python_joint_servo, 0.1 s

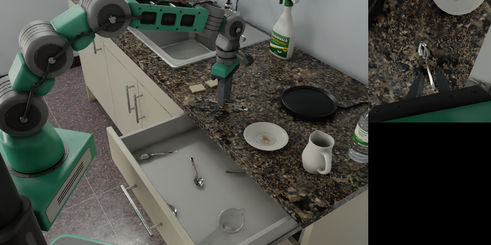R joints 48 37 19 57 0 67 -121, 463 -444 167, 0 0 -100, -96 28 0, 30. Torso joints 533. Camera -529 -562 857, 76 20 -62, 24 -97 -1
arm.servo_j([0.833, 0.641, 0.324, 1.001, 0.001, 1.173, -2.119])
arm.gripper.move(0.030)
torso.move(0.533)

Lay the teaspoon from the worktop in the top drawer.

arm.servo_j([0.832, 0.652, 0.334, 1.003, 0.001, 1.151, -2.109])
arm.gripper.move(0.000)
